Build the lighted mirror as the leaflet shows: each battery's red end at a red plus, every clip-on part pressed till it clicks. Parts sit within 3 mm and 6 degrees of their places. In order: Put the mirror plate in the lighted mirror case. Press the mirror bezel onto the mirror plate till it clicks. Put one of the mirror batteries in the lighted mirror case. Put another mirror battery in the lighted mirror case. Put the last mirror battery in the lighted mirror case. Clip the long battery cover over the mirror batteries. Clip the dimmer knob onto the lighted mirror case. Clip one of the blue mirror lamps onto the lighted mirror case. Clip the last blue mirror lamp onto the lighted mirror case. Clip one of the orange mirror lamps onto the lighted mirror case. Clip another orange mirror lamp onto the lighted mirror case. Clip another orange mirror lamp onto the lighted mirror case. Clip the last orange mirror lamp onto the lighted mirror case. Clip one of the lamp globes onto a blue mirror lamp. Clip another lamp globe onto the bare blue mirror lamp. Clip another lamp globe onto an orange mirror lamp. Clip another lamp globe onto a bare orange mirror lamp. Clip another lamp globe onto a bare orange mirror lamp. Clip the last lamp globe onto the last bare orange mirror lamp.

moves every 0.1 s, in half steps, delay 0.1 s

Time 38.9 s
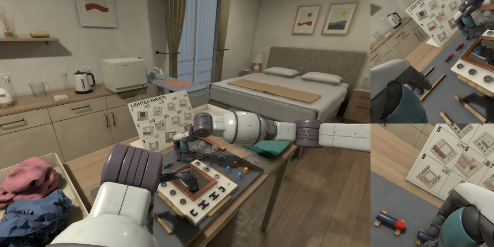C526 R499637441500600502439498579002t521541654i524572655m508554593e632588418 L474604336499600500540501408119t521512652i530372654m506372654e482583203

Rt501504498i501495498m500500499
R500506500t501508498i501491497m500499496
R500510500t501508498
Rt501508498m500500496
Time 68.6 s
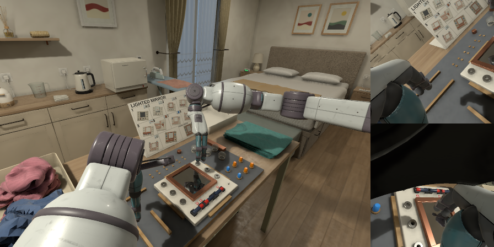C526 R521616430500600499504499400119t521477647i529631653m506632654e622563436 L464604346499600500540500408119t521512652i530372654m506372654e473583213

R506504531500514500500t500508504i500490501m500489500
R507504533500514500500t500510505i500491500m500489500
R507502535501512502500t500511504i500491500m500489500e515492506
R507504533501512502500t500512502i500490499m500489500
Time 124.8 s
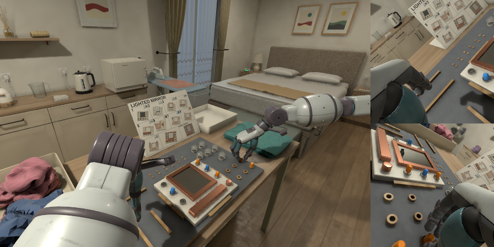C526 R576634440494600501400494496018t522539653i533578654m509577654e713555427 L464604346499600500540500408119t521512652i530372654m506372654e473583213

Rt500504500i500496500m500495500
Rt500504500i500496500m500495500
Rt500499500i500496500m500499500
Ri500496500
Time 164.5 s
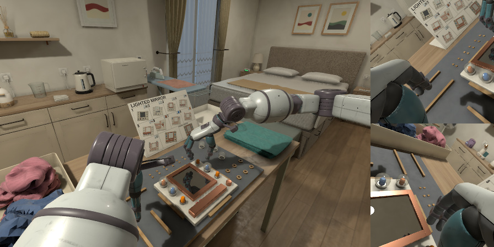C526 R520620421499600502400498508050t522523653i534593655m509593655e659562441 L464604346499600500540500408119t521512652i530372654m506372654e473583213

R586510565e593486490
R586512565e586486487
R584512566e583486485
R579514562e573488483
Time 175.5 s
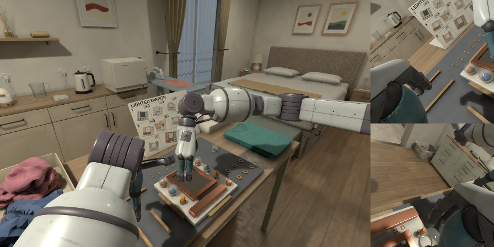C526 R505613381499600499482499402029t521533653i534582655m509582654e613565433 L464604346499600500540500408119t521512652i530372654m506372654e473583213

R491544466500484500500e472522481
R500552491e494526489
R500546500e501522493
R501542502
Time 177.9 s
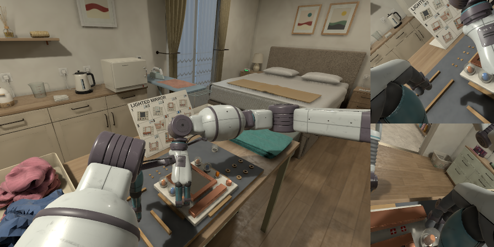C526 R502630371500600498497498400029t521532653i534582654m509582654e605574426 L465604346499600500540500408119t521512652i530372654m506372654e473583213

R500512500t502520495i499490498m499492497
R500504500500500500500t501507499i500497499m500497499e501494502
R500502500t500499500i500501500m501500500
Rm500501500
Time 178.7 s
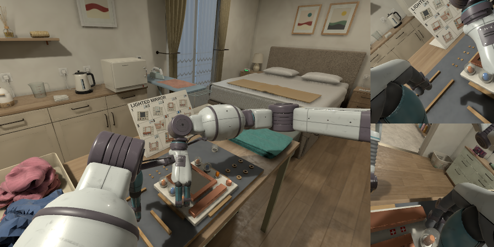C526 R502630371500600498497498400034t521529653i534584654m509583654e605574427 L464604346499600500540500408119t521512652i530372654m506372654e473583213

R509432520500512500500t500492500i500509500m500510500
R519430540500526500500t500495500m500507500e548464533
R533456569500544500500e585472543
R545488591500558500500e614486543
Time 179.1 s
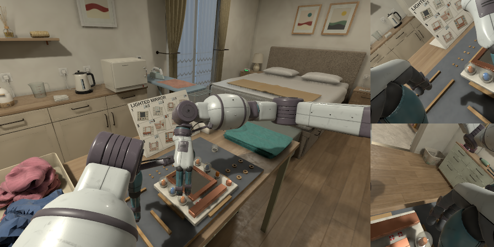C526 R505617377499600499484498401050t521522653i534593654m509593654e610568431 L464604346499600500540500408119t521512652i530372654m506372654e473583213

R549506603497566499500e628496538
R549508603498568501500e628494530
R548510601500566500500e623492522
R548506601501566502500e618486516
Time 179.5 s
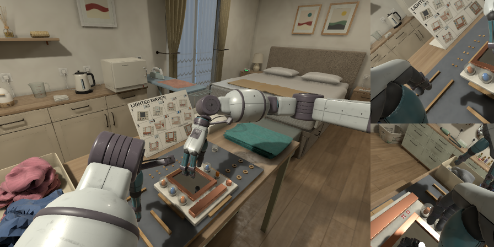C526 R515617398499600499441498420051t521522653i534593654m509594654e634566439 L465604346499600500540500408119t521512652i530372654m506372654e473583213

R548508601500566500500e610484510
R548510601500566500500e603484505
R548508601501566502500e594482501
R547508599501566502500e588482498
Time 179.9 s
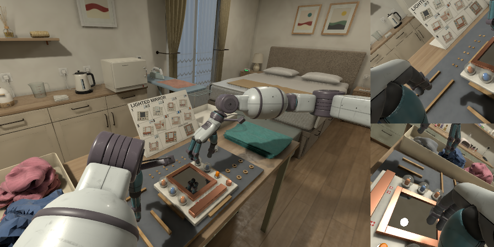C526 R525619419499600499410499457051t521522653i534593654m509594654e657562441 L464604346499600500540500408119t521512652i530372654m506372654e473583213

R547510599500566500500e577484495
R546506600502566499500
R548508601502566499500
R548510601502566499500
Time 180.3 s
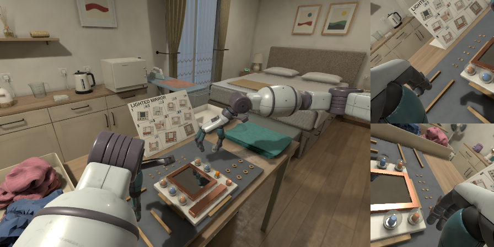C526 R535620440499600500400499503051t521522653i534593654m509594654e673559440 L464604346499600500540500408119t521512652i530372654m506372654e473583213

R547510602502566499500
R543512595504562498500
R530522568504544498500e514502497
R515532535503524501500e504506498
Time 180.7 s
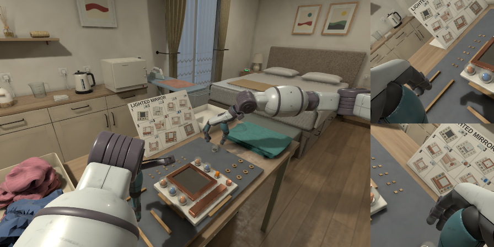C526 R545622460499600500412499547051t521522653i534593654m509594654e682559438 L464604346499600500540500408119t521512652i530372654m506372654e473583213

R505526513502510499500
hold
hold
hold
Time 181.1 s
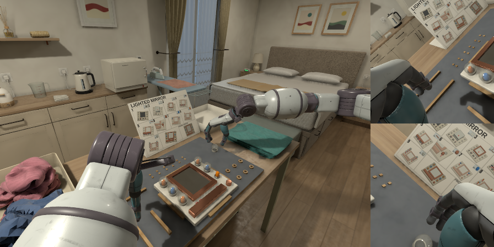C526 R546626463499600501415499553051t521522653i534593654m509594654e683560438 L464604346499600500540500408119t521512652i530372654m506372654e473583213

R500516500t501504500i500497500m500497500
R500534500t501506500i500495500m500496500
R498542501
R498536501503500501500t500504500i500495500m500496500
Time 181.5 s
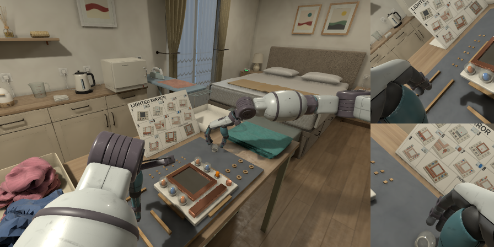C526 R546629463499600501415499553045t521525653i534591654m509591654e682561438 L464604346499600500540500408119t521512652i530372654m506372654e473583213

R500524500t500503500i500495500m500496500
Rt500503500i500495500m500496500
Rt500503500i500495500m500496500
Rt500504500i500495500m500496500
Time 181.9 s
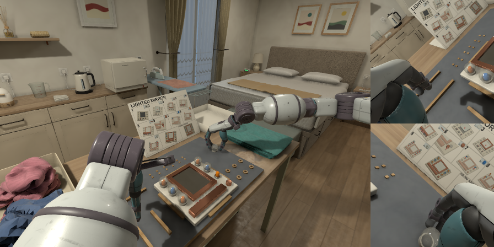C526 R546634463499600502415498553035t522530653i534585655m509586654e682563437 L464604346499600500540500408119t521512652i530372654m506372654e473583213

Rt500499500i499500500m500496501
Rm500496501
Rt500504499i499497499m500500499
R500500500t501513498i500493499m500498499
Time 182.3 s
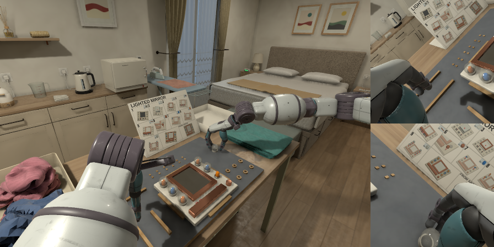C526 R546634463499600502415498553034t522528653i533584655m509582655e682563437 L464604346499600500540500408119t521512652i530372654m506372654e473583213

R499496498i500493499
R498480496t501515497i499492498m500495498
R499462489500506500500t501516496i498490497m500493497
R497456456500524500500t502518496i498489497m499492497
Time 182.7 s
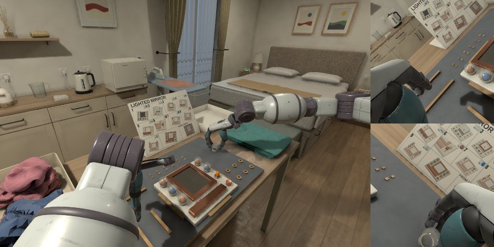C526 R546632463499600502415498553031t521532653i534583655m509583654e682563437 L464604346499600500540500408119t521512652i530372654m506372654e473583213

R492458418499544498500e476498506
R489462397499554498500t502519495i499489497m500492497e455506509
R488458395502558499500t503522494i499487497m500491497e437512509
R488462395502558499500t503525493i498486496m500490496e419518510
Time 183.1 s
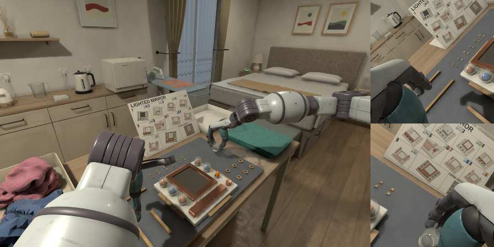C526 R544623447499600502436498577030t521532653i534583655m509582654e678563438 L464604346499600500540500408119t521512652i530372654m506372654e473583213

R489460397501556497500e400516509
R488462395500556496500e382518505
R487460398500556496500e375516500
R490470414500546496500e387502498
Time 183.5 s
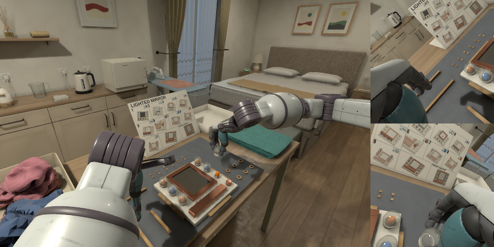C526 R542615428499600503467497594030t521532653i534582655m509582654e660566440 L464604346499600500540500408119t521512652i530372654m506372654e473583213

R492480431500536496500e407478501
R493486442500532496500e416446505
R495494448501528497500e422424504
R496520459501522497500e438444499
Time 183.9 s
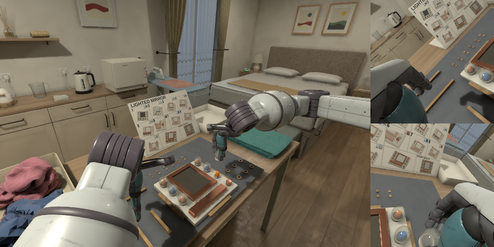C526 R540610411500600503499497600030t521532653i534582655m509582654e640562440 L464604346499600500540500408119t521512652i530372654m506372654e473583213

R498542471498516496500e454472495
R499550485498508496500e471482497
R498544496e484476500
R500544500e488474500
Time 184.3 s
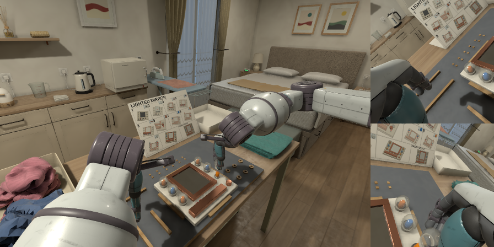C526 R539618406501600503508497600030t521532653i534582655m509582654e631554440 L464604346499600500540500408119t521512652i530372654m506372654e473583213

R500542500e489478501
R500534500e491484500
R500524500e493490499
R500510500e497492499
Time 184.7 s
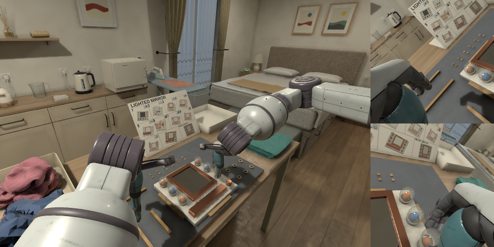C526 R539626406502600503508497600030t521532653i534582655m509582654e628550440 L464604346499600500540500408119t521512652i530372654m506372654e473584213

hold
hold
hold
R500502500501502502500e498492501
R500504500502502504500e499484503
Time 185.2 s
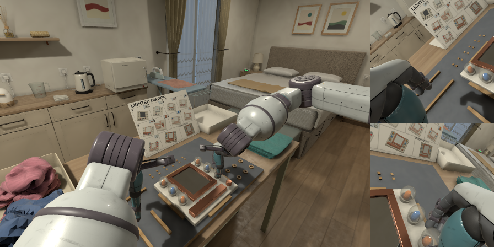C526 R540627406501600503508497600030t521532653i534582655m509582654e628549440 L464604346499600500540500408119t521512652i530372654m506372654e473583213

R500506500e496482500
R500508500e496484500
R502516499e496492500
R502520499t504525493i498485496
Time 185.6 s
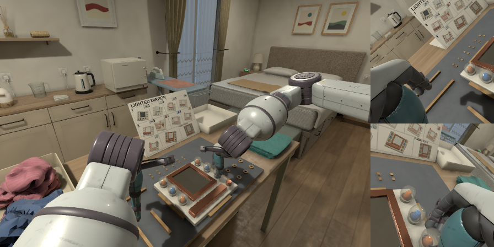C526 R540628406500600504509496600030t521532653i534582655m509582654e627546440 L464604346499600500540500408119t521512652i530372654m506372654e473583213

R500522500
R500526500
R501526502t502525492i498487496
hold
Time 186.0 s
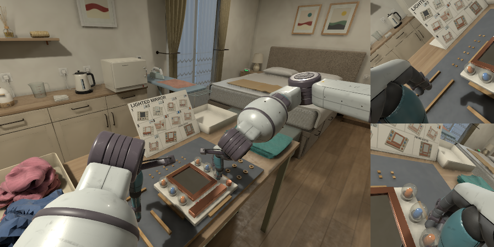C526 R540630406499600504509496600029t521533653i534582655m509582653e626546440 L465604346499600500540500408119t521512652i530372654m506372654e473583213

hold
hold
R502512499500500500500t502519496i499490498m500493498
R502502499t501506499i500497500m500497500
